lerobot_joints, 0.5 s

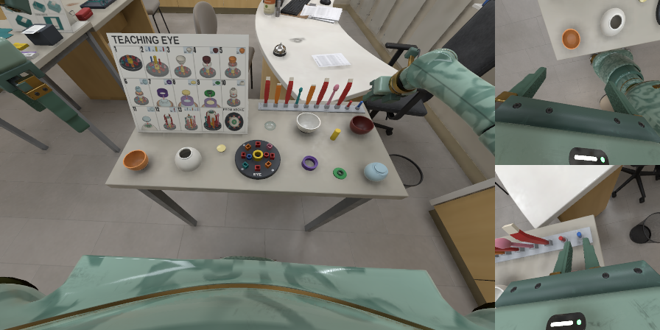R joints 79 48 -68 61 84 -64 31, 708 -434 84, 58 -1 -82, -1 -100 0, 21. L joints 136 76 -103 120 158 -133 70, 382 361 270, 0 0 -100, -41 -91 0, 110. Torso joints 280. Base. Camera 158 3 479, 52 2 -86, 4 -100 0
{"right_j1.pos": 79.2, "right_j2.pos": 48.0, "right_j3.pos": -67.8, "right_j4.pos": 60.9, "right_j5.pos": 84.2, "right_j6.pos": -63.9, "right_j7.pos": 30.9, "right_grip.pos": 19, "left_j1.pos": 136.0, "left_j2.pos": 76.2, "left_j3.pos": -102.5, "left_j4.pos": 120.0, "left_j5.pos": 157.6, "left_j6.pos": -132.7, "left_j7.pos": 69.7, "left_grip.pos": 100, "t1.pos": 279.7, "forward.pos": 0.0, "left.pos": 0.0, "turn_left.pos": 0.0}

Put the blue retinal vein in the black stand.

{"right_j1.pos": 78.0, "right_j2.pos": 41.5, "right_j3.pos": -66.7, "right_j4.pos": 48.2, "right_j5.pos": 84.3, "right_j6.pos": -58.8, "right_j7.pos": 21.9, "right_grip.pos": 19, "left_j1.pos": 135.9, "left_j2.pos": 76.2, "left_j3.pos": -102.5, "left_j4.pos": 120.0, "left_j5.pos": 157.6, "left_j6.pos": -132.8, "left_j7.pos": 69.7, "left_grip.pos": 100, "t1.pos": 279.7, "forward.pos": 0.0, "left.pos": 0.2, "turn_left.pos": 0.0}
